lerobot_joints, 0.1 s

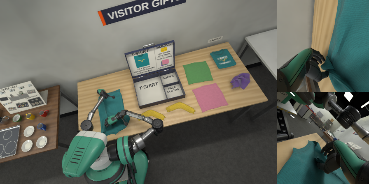R joints 74 66 -77 122 133 -45 -80, 377 -43 835, 0 48 -87, -23 85 47, 35, tips 15 21 124, 21 72 125, 4 71 125, -12 69 122, -28 73 110. L joints 100 -20 -105 17 56 -71 22, 723 20 832, 1 64 -77, -98 17 13, 36, tips 15 -20 125, 21 -72 125, 4 -71 126, -13 -71 121, -28 -70 109. Torso joints 159. Base. Camera -146 -447 2270, 48 4 -87, -21 -97 -16
{"right_j1.pos": 74.3, "right_j2.pos": 65.7, "right_j3.pos": -77.4, "right_j4.pos": 121.8, "right_j5.pos": 133.3, "right_j6.pos": -45.1, "right_j7.pos": -80.2, "right_grip.pos": 37, "right_thumb_x.pos": 15.2, "right_thumb_y.pos": 21.5, "right_thumb_z.pos": 124.4, "right_index_x.pos": 20.7, "right_index_y.pos": 72.1, "right_index_z.pos": 125.1, "right_middle_x.pos": 3.7, "right_middle_y.pos": 71.0, "right_middle_z.pos": 125.1, "right_ring_x.pos": -12.2, "right_ring_y.pos": 69.0, "right_ring_z.pos": 121.8, "right_little_x.pos": -27.9, "right_little_y.pos": 73.0, "right_little_z.pos": 109.6, "left_j1.pos": 99.7, "left_j2.pos": -19.8, "left_j3.pos": -105.2, "left_j4.pos": 16.8, "left_j5.pos": 56.1, "left_j6.pos": -70.7, "left_j7.pos": 21.8, "left_grip.pos": 37, "left_thumb_x.pos": 15.0, "left_thumb_y.pos": -20.3, "left_thumb_z.pos": 124.6, "left_index_x.pos": 20.9, "left_index_y.pos": -71.5, "left_index_z.pos": 125.5, "left_middle_x.pos": 4.2, "left_middle_y.pos": -70.6, "left_middle_z.pos": 125.6, "left_ring_x.pos": -12.6, "left_ring_y.pos": -71.4, "left_ring_z.pos": 121.3, "left_little_x.pos": -28.0, "left_little_y.pos": -70.2, "left_little_z.pos": 109.3, "t1.pos": 159.1, "forward.pos": 0.0, "left.pos": 0.0, "turn_left.pos": 0.0}

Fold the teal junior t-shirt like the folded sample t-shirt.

{"right_j1.pos": 74.7, "right_j2.pos": 66.0, "right_j3.pos": -77.5, "right_j4.pos": 121.9, "right_j5.pos": 132.8, "right_j6.pos": -45.2, "right_j7.pos": -79.3, "right_grip.pos": 36, "right_thumb_x.pos": 15.0, "right_thumb_y.pos": 21.8, "right_thumb_z.pos": 124.1, "right_index_x.pos": 21.4, "right_index_y.pos": 71.8, "right_index_z.pos": 125.0, "right_middle_x.pos": 3.7, "right_middle_y.pos": 72.3, "right_middle_z.pos": 125.4, "right_ring_x.pos": -12.6, "right_ring_y.pos": 71.6, "right_ring_z.pos": 122.1, "right_little_x.pos": -28.0, "right_little_y.pos": 72.9, "right_little_z.pos": 109.7, "left_j1.pos": 100.0, "left_j2.pos": -19.3, "left_j3.pos": -105.2, "left_j4.pos": 17.9, "left_j5.pos": 56.1, "left_j6.pos": -71.0, "left_j7.pos": 22.3, "left_grip.pos": 36, "left_thumb_x.pos": 15.0, "left_thumb_y.pos": -22.3, "left_thumb_z.pos": 124.7, "left_index_x.pos": 20.7, "left_index_y.pos": -71.9, "left_index_z.pos": 125.0, "left_middle_x.pos": 4.4, "left_middle_y.pos": -71.8, "left_middle_z.pos": 125.4, "left_ring_x.pos": -12.4, "left_ring_y.pos": -71.9, "left_ring_z.pos": 121.1, "left_little_x.pos": -27.6, "left_little_y.pos": -73.8, "left_little_z.pos": 108.8, "t1.pos": 159.1, "forward.pos": 0.1, "left.pos": 0.0, "turn_left.pos": 0.0}
